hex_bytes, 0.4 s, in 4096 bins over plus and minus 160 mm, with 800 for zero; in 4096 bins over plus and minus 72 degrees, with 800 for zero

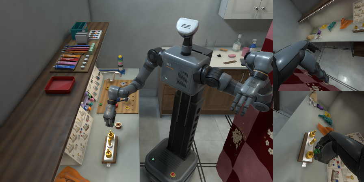R -165 989 964, 0 100 0, -34 0 -94, 16, tips 17 29 123, 25 62 124, 6 61 124, -14 43 56. L 486 613 724, 0 100 0, 69 0 72, 96, tips 17 13 122, 29 -106 123, 6 -107 125, -18 -107 121. Base. Camera 1158, 0 60 80, 100 0 0

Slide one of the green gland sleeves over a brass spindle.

95EC6D8D27F98038D0FC6800800800800800800800800800800800800800800800800800800000800800800800800800800800800800800800800800800
